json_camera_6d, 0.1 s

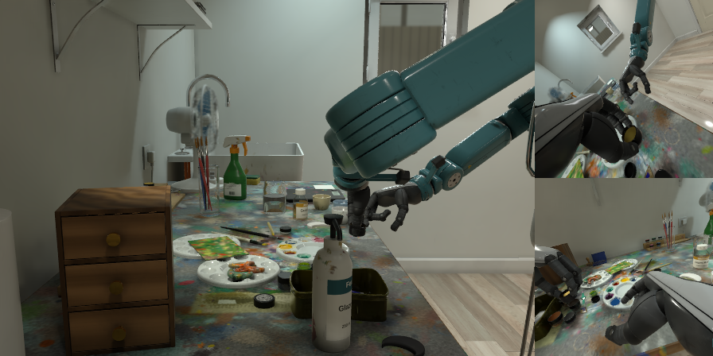R 255 104 1089, -39 69 -61, -88 -8 47, 31, tips 15 15 125, 15 78 126, 6 44 74. L 178 93 971, 3 93 37, -13 37 -92, 25, tips 14 -25 125, 24 -66 126, 6 -64 125. Camera 1122, 0 -99 -17
{"right": {"position": [0.255, 0.104, 1.089], "rotation": [-0.277, -0.716, -0.641, -0.879, -0.081, 0.470], "gripper": 0.031, "thumb": [0.015, 0.015, 0.125], "index": [0.015, 0.078, 0.126], "middle": [0.006, 0.044, 0.074]}, "left": {"position": [0.178, 0.093, 0.971], "rotation": [0.991, 0.022, -0.135, -0.134, 0.366, -0.921], "gripper": 0.025, "thumb": [0.014, -0.025, 0.125], "index": [0.024, -0.066, 0.126], "middle": [0.006, -0.064, 0.125]}}

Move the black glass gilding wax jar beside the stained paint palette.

{"right": {"position": [0.255, 0.104, 1.089], "rotation": [-0.276, -0.716, -0.641, -0.879, -0.081, 0.470], "gripper": 0.030, "thumb": [0.015, 0.015, 0.125], "index": [0.015, 0.079, 0.126], "middle": [0.006, 0.043, 0.074]}, "left": {"position": [0.207, 0.116, 1.005], "rotation": [0.992, 0.026, -0.126, -0.127, 0.335, -0.934], "gripper": 0.010, "thumb": [0.016, -0.038, 0.121], "index": [0.023, -0.057, 0.123], "middle": [0.006, -0.060, 0.123]}}
